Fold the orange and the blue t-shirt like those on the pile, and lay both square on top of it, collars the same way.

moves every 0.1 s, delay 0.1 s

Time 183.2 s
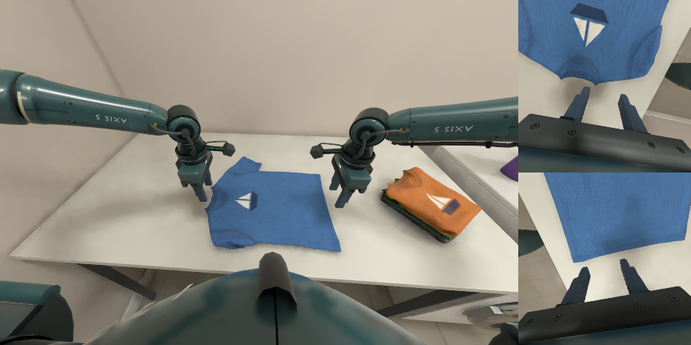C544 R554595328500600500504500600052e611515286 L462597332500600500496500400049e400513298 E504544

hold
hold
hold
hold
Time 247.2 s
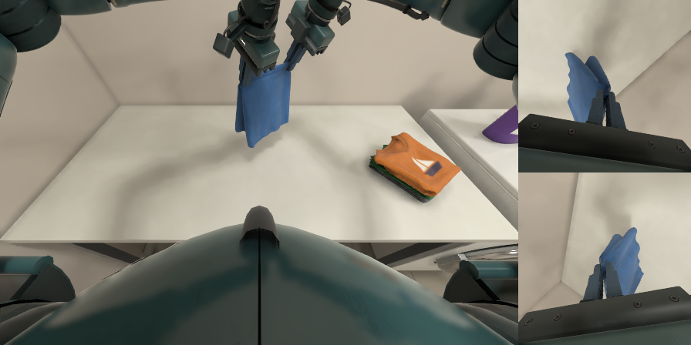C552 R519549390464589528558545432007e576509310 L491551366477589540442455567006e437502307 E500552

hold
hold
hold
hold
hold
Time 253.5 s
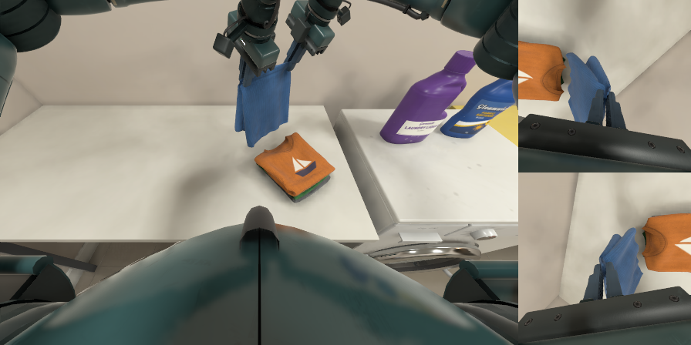C552 R519549390464589528558545432007e576509310 L491551366477589540442455567006e437502307 E500552

R507510492 L507512492
R507510491499501499500 L507511492499501499500
R507510491 L507510492499501499500
R507510491499500499500 L506510492499500499500
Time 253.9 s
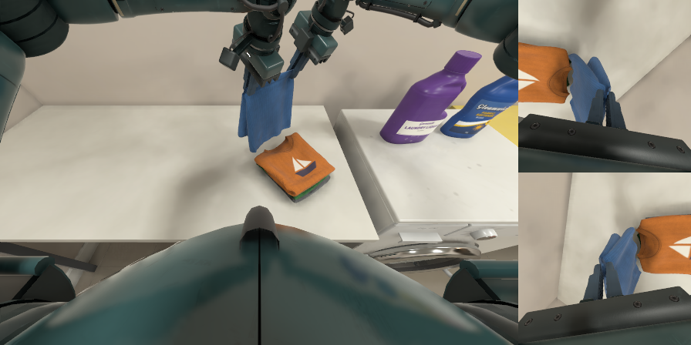C552 R522553386465590528558544431007e582509308 L494555362479589539442456569006e438503308 E500552

R508511491 L507512491499500499500
R508512491499500500500 L507512491
R508512491499500500500 L508512491499500500500
R507512490499500499500 L508512490498500500500
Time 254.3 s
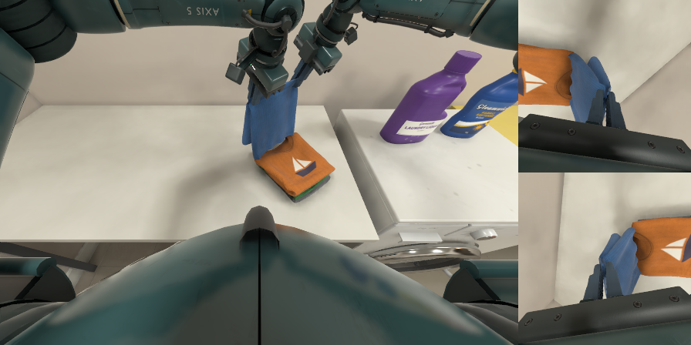C552 R526558382466590527558543431007e587510306 L497560359480590538442457569006e438505309 E500552

R508512490499500499500 L508513490
R508513490499500499500 L508513490499500499500
R509514490 L508513490
R508514489498500499500 L508514490499500499500
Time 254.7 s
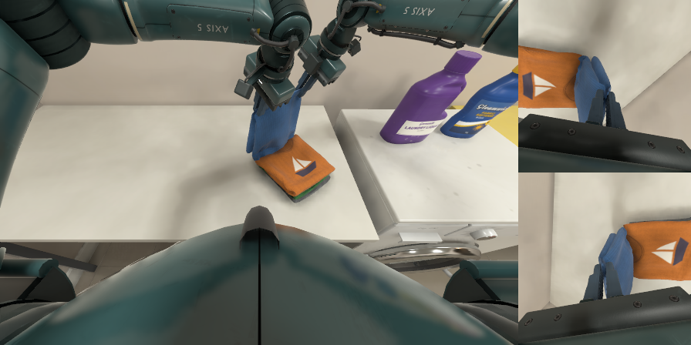C552 R529563378467591526559541430007e592511305 L501566355480591537441459570006e440507310 E500552

R509514489 L509514489
R509514489 L509514489499500499500
R509514489499500500500 L509514489
R509514489 L508514489499500499500
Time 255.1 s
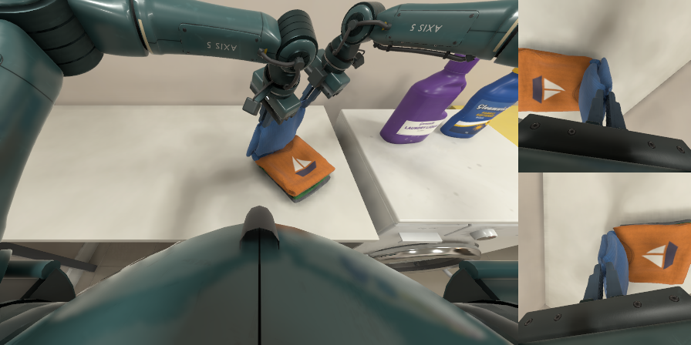C552 R533569374468591525559540430007e597513302 L504572350482592535441461570006e442509310 E500552

R508514489499500499500 L508514489
R509514488 L509514489
R509513489499500499500 L509514489499501500500
R509514489 L509514490
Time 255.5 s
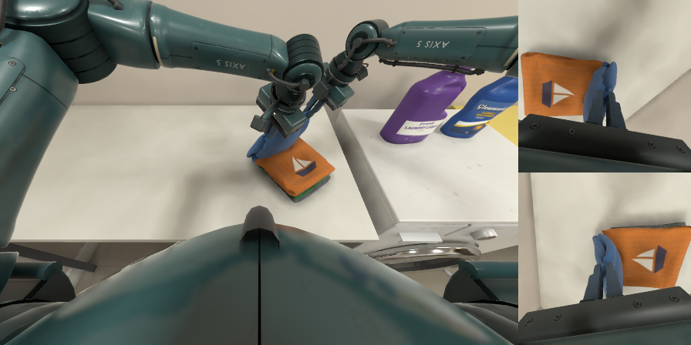C552 R537575369469592524560538429007e602514300 L508578345482592535440462571006e445511311 E500552

R508513490 L508513490
R508512490 L508512490
R508512490 L508512490
R509512490 L508513490
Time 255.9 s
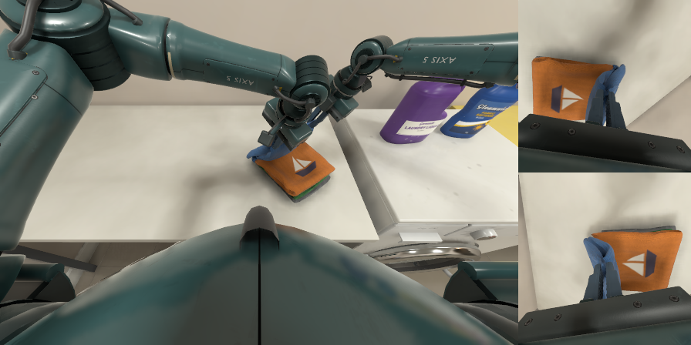C552 R540580365469592523560538429007e606516297 L511582342483592534441462571006e448514312 E500552

R508512490 L508512490
R508512490500501501500 L508512490501500500500
R508512490501501501500 L508512490501500501500
R508512490501500501500e510502491 L508512491501500501500
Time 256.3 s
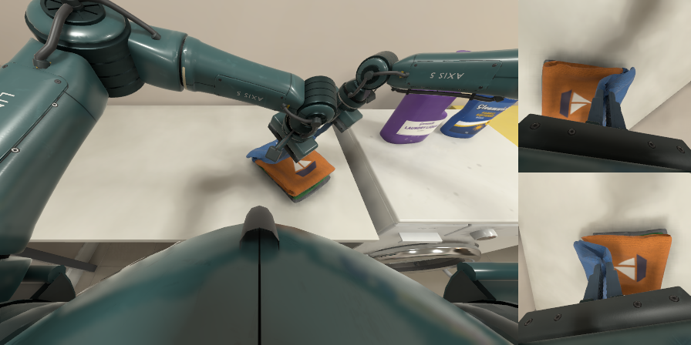C552 R543585361469592523559538429007e610518294 L515588337483592535441462571006e452516312 E500552

R508512490501500501500 L507512491501499501500
R507511490502500501500 L507512491502500501500
R508511490502500501500 L508511491502500502500
R508511491501500502500 L508511491
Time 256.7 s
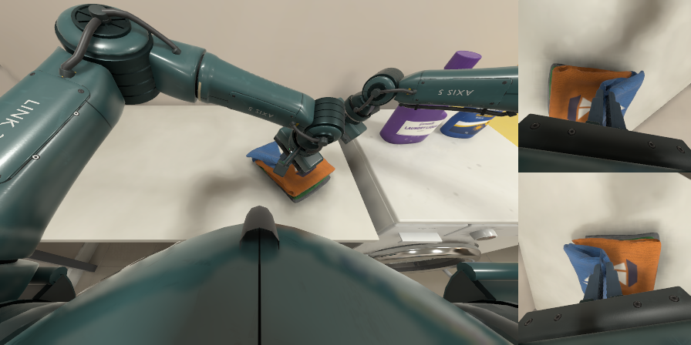C552 R547590357468591526559540430007e614520291 L518593333481591537441460570006e457519312 E500552

R508511491501500502500 L507510491501500502500
R507510491502500502500 L506509492502500501500
R506508491 L507509492502500501500
R507508492502500501500 L507509492502500501500
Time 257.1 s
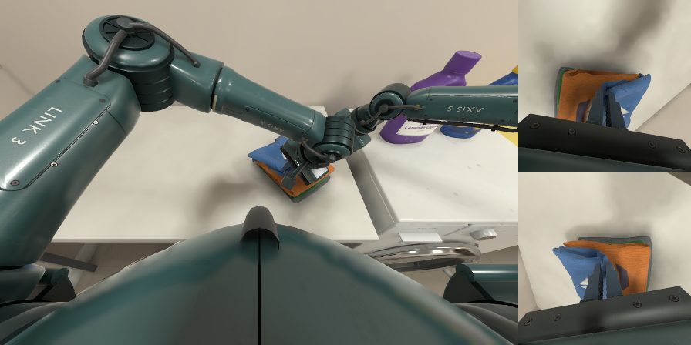C552 R550595353465589528557544431007e618522286 L522598329479590539442456569006e462521311 E500552

R507507493502500501500 L506508492502500502500
R506507492502500502500 L506506492502500502500
R506506492502500502500 L506506492502500502500
R505506492502500502500 L506506493502500502500
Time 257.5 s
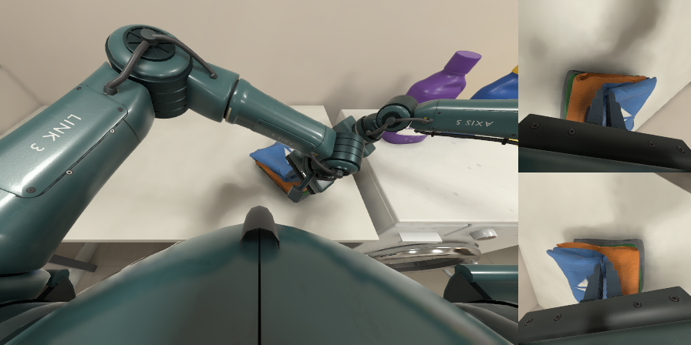C552 R553598350463588531556547432007e622525282 L524601326476588542443453567006e467523310 E500552

R505506493502500502500 L506506494502500502500
R506505493502500502500 L506505494502500502500
R505504493502500502500e507509489 L505505494502500502500
R505504494502500502500e507510488 L504504494503501502500e507507498
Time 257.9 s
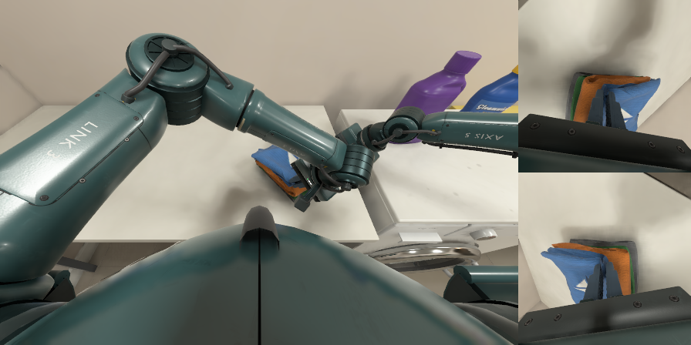C552 R555601347461586533556551434007e625527278 L527603323474586544444449566006e472524309 E500552

L503502496
R501501499
L500500500
hold
hold
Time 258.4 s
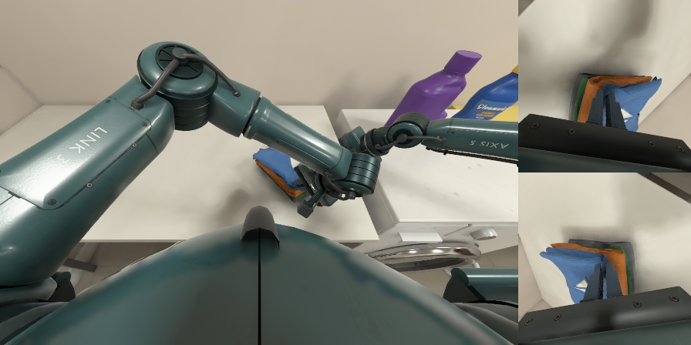C552 R556601345459585534555553435007e627529275 L528604322473584546446447565006e475526308 E500552

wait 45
R501502499501500501500 L501502499
R502503498502500501500 L502504498501500501500e502510500
R503504497502500502500 L503504497502500502500e505513499
R502504497502500502500 L502504497502500502500e504511499
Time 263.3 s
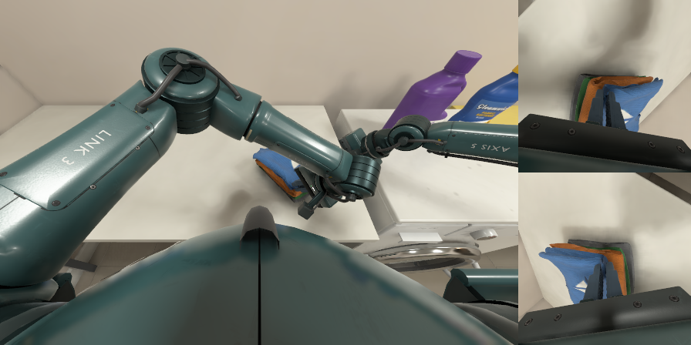C552 R557602345459584536554554436007e627530274 L528605321472584547446446565006e475528308 E500552

Le503505499
hold
hold
hold
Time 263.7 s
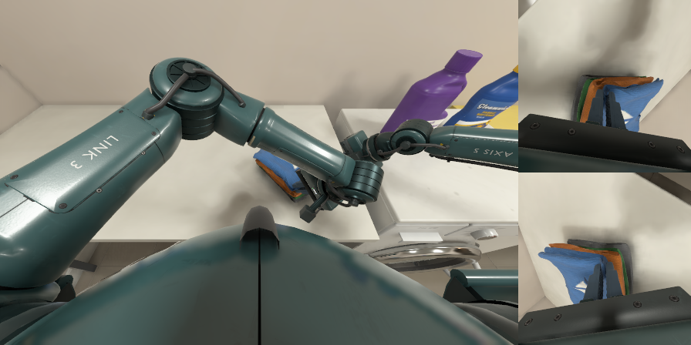C552 R557603344457583537553556437007e628530272 L529605321471583548447444564006e476530308 E500552

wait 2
R501499500500500500506 L500499500500500500507
R501498500500500500518 L501498499500500500519
R501497499 L501497499
R500496499500500500518 L501497499500500500516
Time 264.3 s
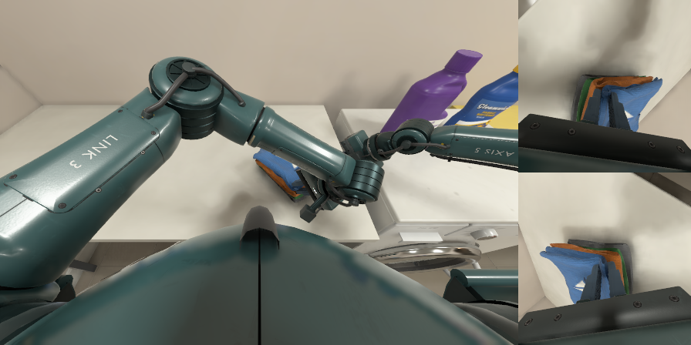C552 R557602344457583537553556437018e628530272 L529605321471583548447444564019e476530308 E500552

R500496499 L501496499
R501496499500500500512 L501496499500500500511
R502495498 L501495498
R502495498499500499507 L502495497499500499508
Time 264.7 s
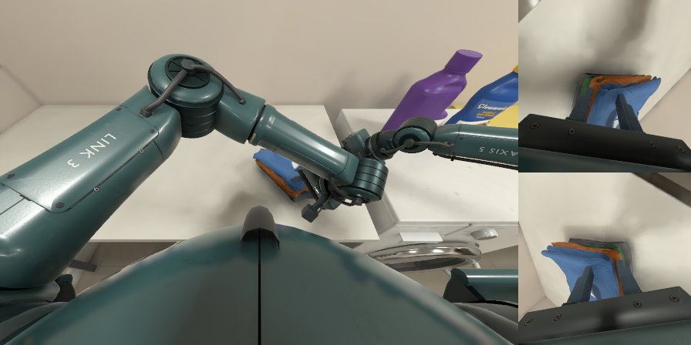C552 R558601344457583537553556437040e629530271 L529603320471583548447444564040e476529308 E500552

R502494498498500498500 L502494497498500498500
R502493497498500498500 L502494497498500498500
R503492496498500498500 L503493496498500498500
R505492495497500498503 L504491495497500498500
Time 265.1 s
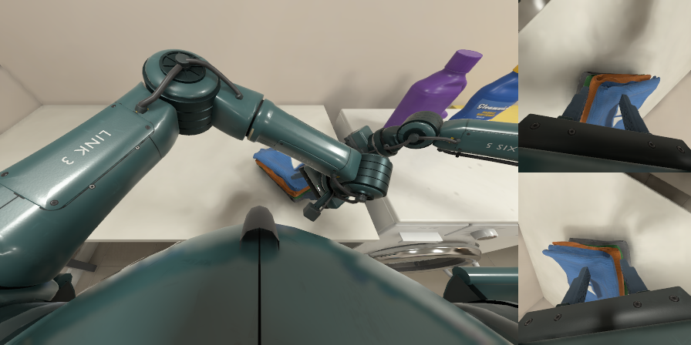C552 R559598343459584535555554436052e629529270 L530601319473584547446447565052e476528308 E500552

R506490496496500498500 L503489494497500498500
R506488496496500497500 L503488493497500497503
R506486498496500497500 L502486493496500497500
R505484499496500496500 L500484494495500496500
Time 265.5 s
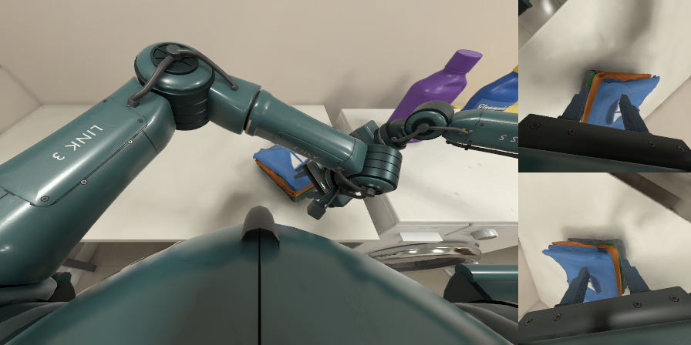C552 R561594341462587531556548433055e630528269 L532596316476587543444451567053e474526308 E500552

R504480504494500495500 L495480497494500495500
R503475509492500494500e490482517 L490476498492500494500
R503469516490500492500 L485470500490500492500e464493510
R502468518490500491500 L483468501489500491500
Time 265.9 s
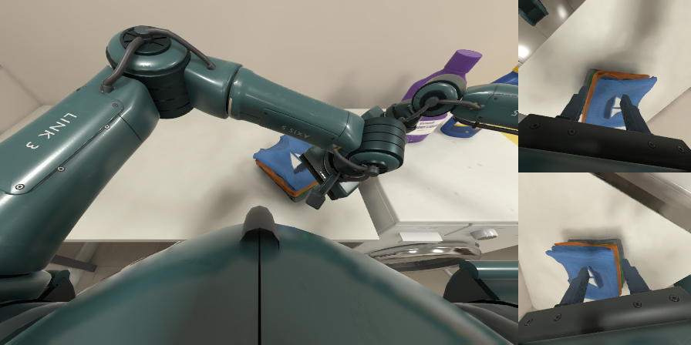C552 R563586342468592524559538429055e628524272 L530588315482592535441462571055e467522310 E500552

R500479513493500494500 L488479501
R500492505 L496492501
L501500500500500500500
hold
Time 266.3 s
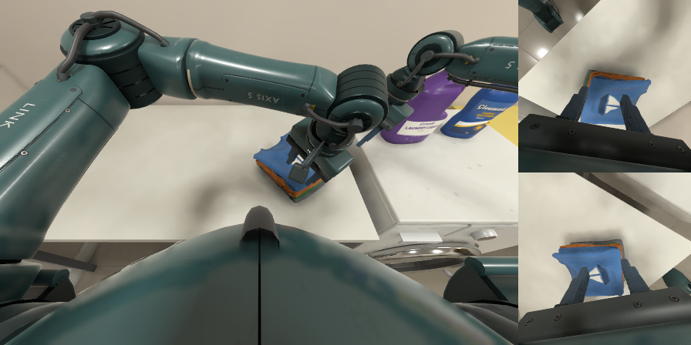C552 R563577347477596514562526426055e622517280 L525579315490596526438474574055e456521313 E500552

L499500500
hold
hold
R500495497501495498506 L489496501499493499505
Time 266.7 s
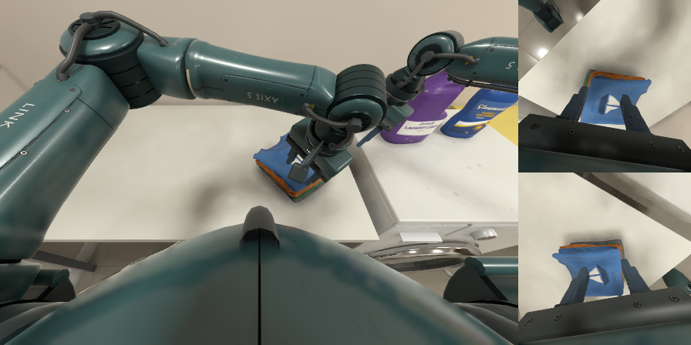C552 R563577347477596514562526426055e622518280 L525579315490596526438474574055e456521313 E500552

R500490495501489496512 L477491502499487497511
R499488493501486495500 L471489503499484496500
R499489492501486494507 L472490503499484497506
R500489492502487494500 L473490503499484497500
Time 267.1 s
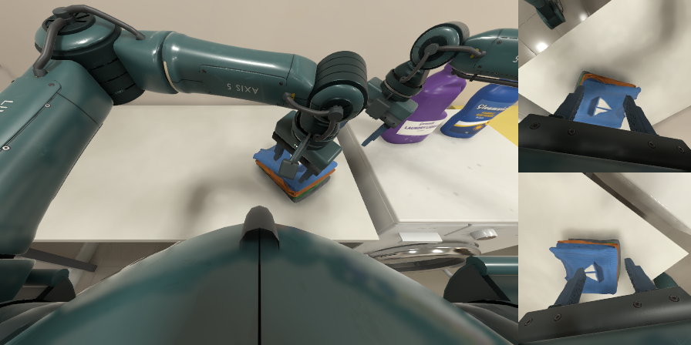C552 R564574346479597513570524433067e622516280 L519577316490597524429477566066e448520313 E500552

R500489491502487495506 L474491503499484497506
R500489490501487495500 L473491503499484497500
R500490490501487495506 L474492503499484497506
R499491490501487495500 L474493503499484496500
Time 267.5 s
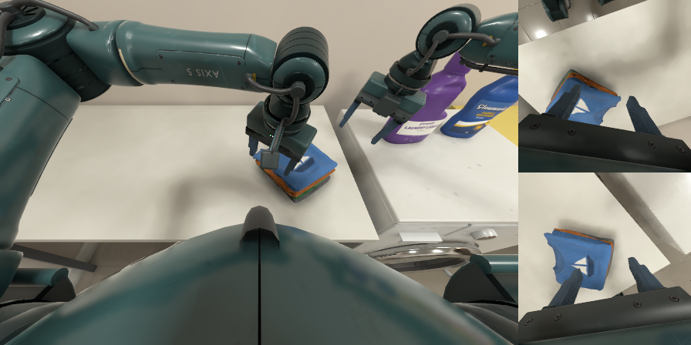C552 R564569341485598512585519451078e622514279 L506572317490598519413482545078e436519313 E500552

R500491489501487495506 L474494504499484496506
R500491488502487495500 L475494504500485497500
R500492488502486495503 L475495504499484497503
R499492488502485496500e502495494 L476496504499485495500
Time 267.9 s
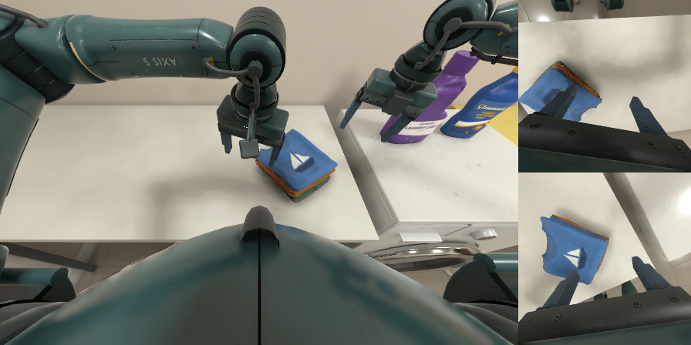C552 R563566337490599512593513466090e622513277 L496570319491598516404487526090e424518310 E500552

R499492487502483498504 L475497505499485493503
R499493485502483499500 L476498504499485493500
R499493485502483499503 L476498505499485493504
R498493484502483499500 L477497505499485493500
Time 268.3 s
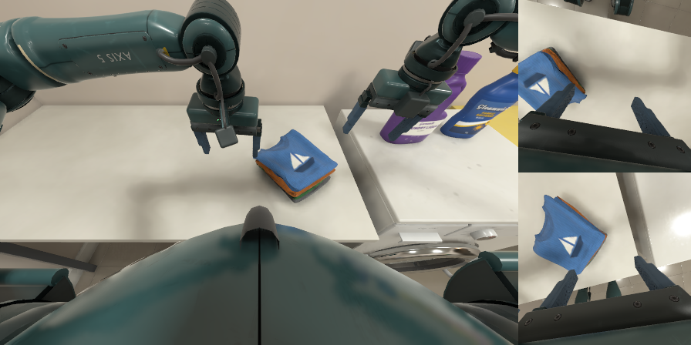C552 R563562331492599514599509492097e624513274 L484568320496599513400496501096e411520306 E500552

R497494483503482499503 L476497506499485492503
R497494482503482499500 L476498506499485492500
R498494482502483499504 L477498506499485493503
R498495481502483499500 L478499506499485493500
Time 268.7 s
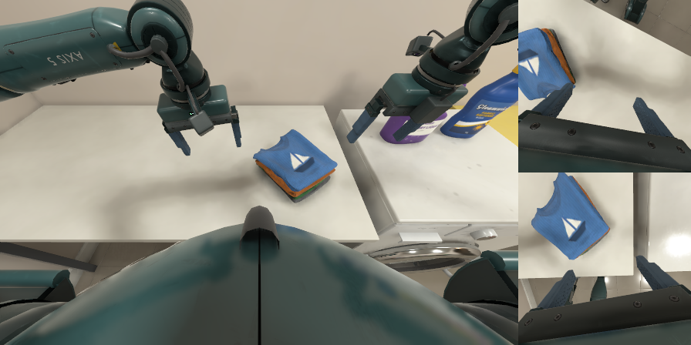C552 R562559324490598515598507519103e627514269 L474567323505599512403508479103e398523299 E500552

R497495480502483500503 L478499507499485493504
R497495480502483500500 L478499507499485492500
R497496481502484499500 L479499506499486493500
R498497488502490499500 L487500503500491496500
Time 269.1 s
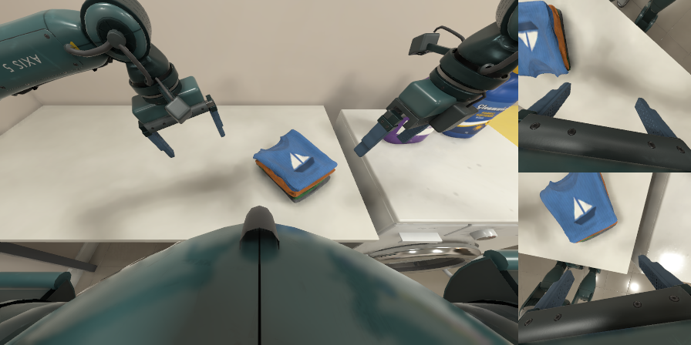C552 R562557317487598516592505540110e630517265 L466567325512599513410516460110e388526290 E500552

L496500501500497499500
L500500501
R500501500499500500500
L500500500500500500500
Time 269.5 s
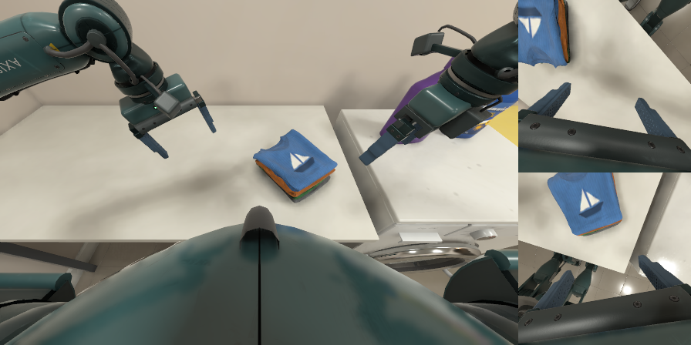C552 R561557312487598517586503551110e630517263 L461567326516598514415520451110e385527287 E500552

R500500500
hold
hold
hold
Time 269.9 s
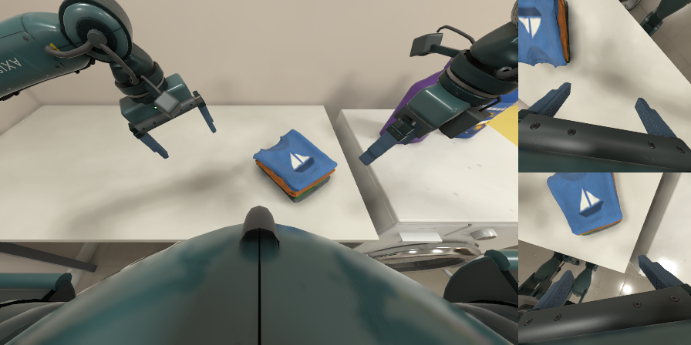C552 R561557312487598516586504551110e630517263 L461567326516598513415520451110e385527287 E500552

hold
hold
hold
hold
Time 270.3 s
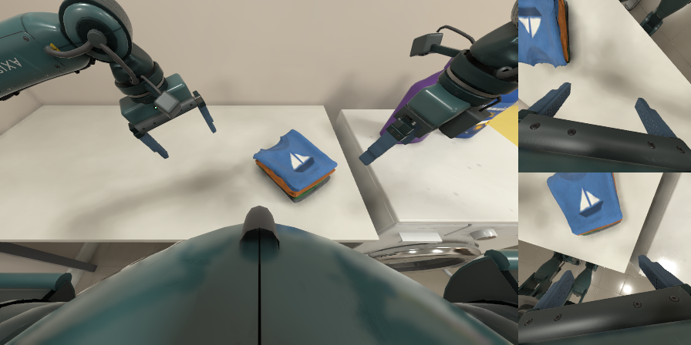C552 R561557312487598516586504551110e630517263 L461567326516598514415520451110e385527287 E500552

done
